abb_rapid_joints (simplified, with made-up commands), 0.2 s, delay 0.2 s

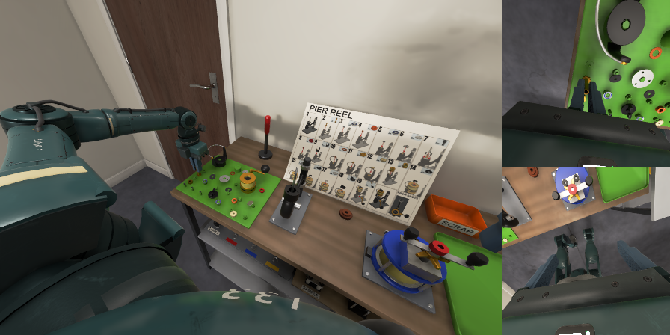R joints 130 45 -93 119 -53 98 -105, 317 -154 317, 0 0 -100, 0 -100 0, 110. L joints 109 85 -124 89 92 -75 10, 388 538 40, 0 0 -100, 11 -99 0, 9. Torso joints 334. Base. Head 37 40. Camera 97 51 484, 61 46 -64, 60 -80 0
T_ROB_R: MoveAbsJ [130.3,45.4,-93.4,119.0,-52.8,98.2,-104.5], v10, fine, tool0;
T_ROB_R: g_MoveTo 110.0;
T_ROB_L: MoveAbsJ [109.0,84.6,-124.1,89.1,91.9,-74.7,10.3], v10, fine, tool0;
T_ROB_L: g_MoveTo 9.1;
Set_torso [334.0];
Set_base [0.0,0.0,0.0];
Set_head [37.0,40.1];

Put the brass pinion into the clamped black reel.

T_ROB_L: MoveAbsJ [112.6,85.4,-119.0,95.7,90.9,-83.2,16.3], v300, fine, tool0;
T_ROB_L: g_MoveTo 0.0;
Set_head [36.9,40.1];
